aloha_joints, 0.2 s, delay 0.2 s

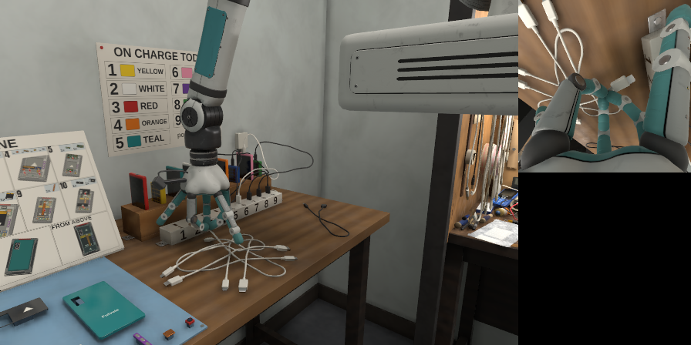R joints -11 58 102 0 20 89, 546 96 54, 0 0 -100, 22 -98 0, 0, tips 0 -7 135, 107 -35 134, 7 7 134, -5 5 136, -106 -35 135. Torso joints 851. Base. Camera -31 560 354, 65 -72 -23, -74 -67 -1
[-0.193, 1.008, 1.786, -0.002, 0.344, 1.548, 0.00, 0.000, -0.007, 0.135, 0.107, -0.035, 0.134, 0.007, 0.007, 0.134, -0.005, 0.005, 0.136, -0.106, -0.035, 0.135, 0.851, 0.000, 0.000, 0.000]

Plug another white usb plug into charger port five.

[-0.194, 0.968, 1.807, -0.006, 0.365, 1.851, 0.00, 0.000, 0.003, 0.126, 0.098, -0.032, 0.140, 0.001, 0.000, 0.127, 0.003, -0.004, 0.128, -0.100, -0.033, 0.140, 0.851, 0.000, 0.000, 0.000]
